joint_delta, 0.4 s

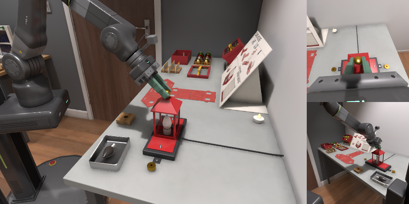R joints 25 38 85 1 14 -1, 620 -339 178, 62 -29 -73, -43 -91 0, 23. Torso joints 430. Base. Camera 520 -906 451, 9 88 -47, 99 -12 -4

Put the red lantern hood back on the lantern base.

R500501499501500499520
